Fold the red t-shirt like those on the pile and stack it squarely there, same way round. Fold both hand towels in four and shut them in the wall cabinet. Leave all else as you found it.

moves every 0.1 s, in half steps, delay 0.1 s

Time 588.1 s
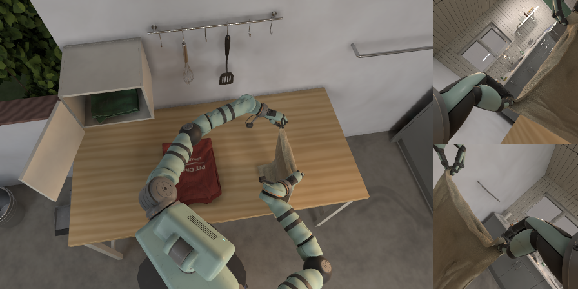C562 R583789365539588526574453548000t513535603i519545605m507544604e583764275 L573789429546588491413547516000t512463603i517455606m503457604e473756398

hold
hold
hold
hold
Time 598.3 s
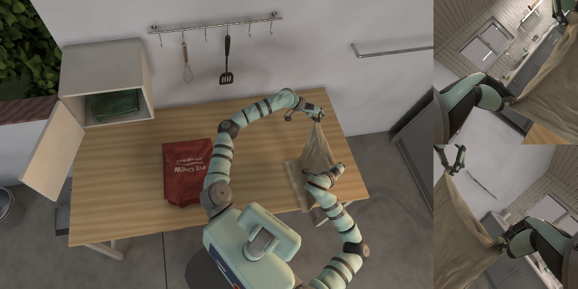C562 R626789374539588527573453549000t513535603i519545605m507544604e630793295 L615789438546588492413547515000t514463603i520455606m504457605e511775414

R497500495
Re501508504 L499500496e506508501
Le508504501
hold
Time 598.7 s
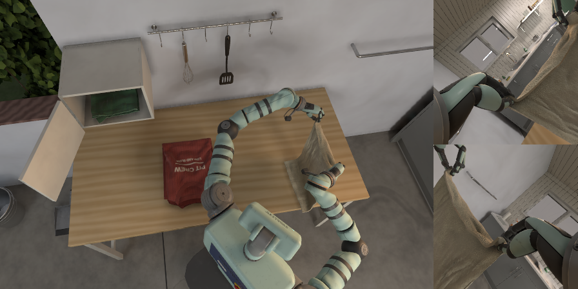C562 R625789374539588527573453549000t513535603i519545605m507544604e630796297 L614789438546588492413547515000t514463603i520455606m504457605e511777415

hold
hold
hold
R513516494498504504500 L511516495501498504500
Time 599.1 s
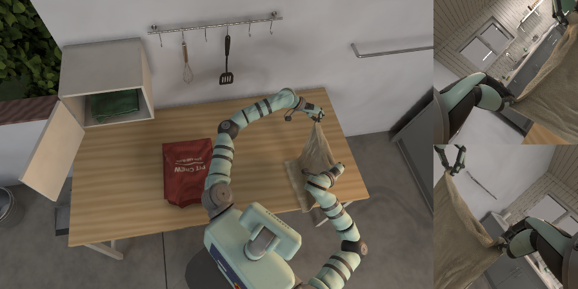C562 R625789374539588527573453549000t513535603i519545605m507544604e630796297 L615789438546588492413547516000t514463603i520455606m504457605e511777415

R526534492496508508500 L524534493500496507500
R531542493496508508500 L530542491501496509500
R531542493496508508500 L530542491502494510500
R529542492496508508500 L529540492501494509500
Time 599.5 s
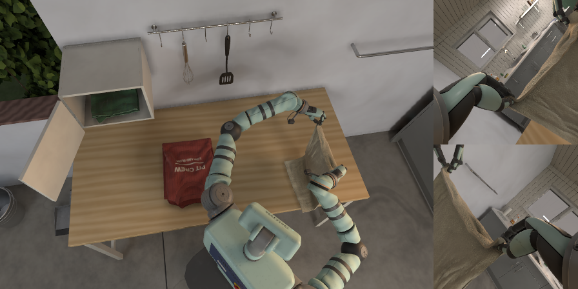C562 R630795374537590523577457547000t513535603i519545605m507544604e631798295 L619795437542590493411543514000t514463603i520455606m504457605e515778414

R529540492496508508500 L526540492501496509500
R529540492496508508500e509504484 L526540492501496509500
R528540491496506508500 L526540492503494508500
R526540492496504508500 L525540490503496508500
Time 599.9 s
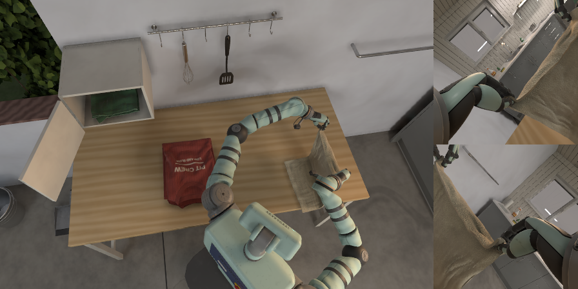C562 R637806372532593517583464543000t513535603i519545605m507544604e633801290 L626806436535593495407536510000t514463603i520455606m504457605e523781412

R525542490496502505500 L522542490503498508500
R525542490496500505500 L520542491502500506500
R525542490497500507500 L518542490502500506500
R525542490499500506500 L518542490500500507500
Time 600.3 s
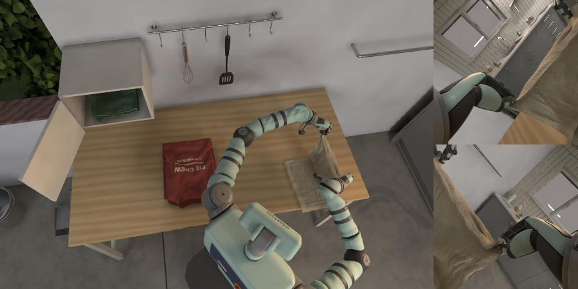C562 R643816371527595514585469544000t513535603i519545605m507544604e634804286 L631816435531595497405531510000t514463603i520455606m504457605e530785409

R522542490498500504500 L518540490
R509540489498500501500e506510484 L505538489t501484493i497514494
R494538487502500496500e502514486 L488538489502498496500t501486494i497513495
R485536489504500495500 L479538488501500494500
